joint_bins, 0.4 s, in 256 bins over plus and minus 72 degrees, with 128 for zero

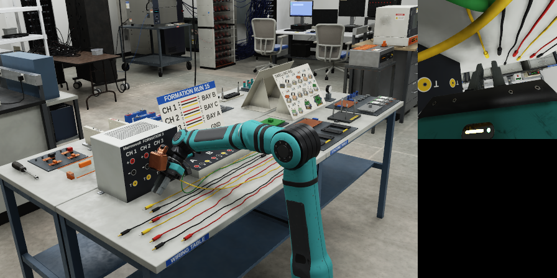R joints 13 4 104 49 83 -107, 692 21 56, 10 74 -66, -99 13 0, 20. Camera -305 1071 795, 54 -77 -35, -83 -56 -5

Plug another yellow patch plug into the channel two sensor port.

128 128 128 128 128 128 45
